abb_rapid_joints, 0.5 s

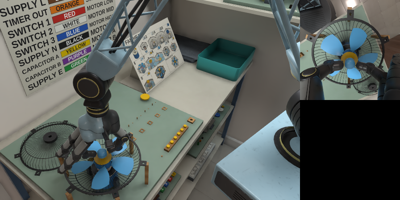R joints -47 28 -3 119 5 30 -34, 461 405 166, 2 5 -100, 27 96 5, 32, tips 0 -29 158, 30 122 159, 0 26 160, -30 123 159. Torso joints 595. Base. Camera -1 584 763, 61 -49 -63, -61 -79 2
MoveAbsJ [-47.1,27.8,-2.8,119.4,5.2,30.3,-34.4], vmax, fine, tool0;
g_MoveTo 31.9;
Set_thumb [0.0,-28.9,157.7];
Set_index [30.3,122.1,159.4];
Set_middle [0.0,26.4,160.2];
Set_ring [-30.3,122.7,158.9];
Set_torso [595.3];
Set_base [0.0,0.0,0.0];

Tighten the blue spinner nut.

MoveAbsJ [-32.7,29.4,13.4,117.7,-6.1,33.6,-81.8], vmax, fine, tool0;
g_MoveTo 32.1;
Set_thumb [0.0,-28.7,157.7];
Set_index [30.3,125.0,156.6];
Set_middle [0.0,25.8,160.0];
Set_ring [-30.3,125.2,156.5];
Set_base [0.2,0.1,0.0];
